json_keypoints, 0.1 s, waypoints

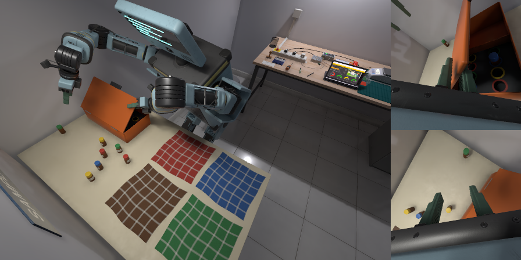R 583 -273 289, 35 -24 -91, -53 -85 2, 51. L 358 -138 197, 55 -76 -34, -66 -15 -74, 14. Base. Camera 638 592 831, -49 -45 -74, -72 69 6
{"right": {"points": [541.7, -244.4, 397.4, 602.3, -242.9, 288.0, 564.7, -302.7, 289.2]}, "left": {"points": [292.0, -46.5, 237.6, 347.3, -140.2, 184.3, 369.6, -135.2, 209.6]}, "base": [0.0, 0.0, 0.000]}

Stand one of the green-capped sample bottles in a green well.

{"right": {"points": [559.7, -260.7, 367.1, 621.1, -258.4, 258.2, 583.6, -318.3, 258.7]}, "left": {"points": [293.1, -46.3, 238.5, 348.0, -140.2, 185.0, 370.5, -135.2, 210.0]}, "base": [0.0, 0.1, 0.000]}
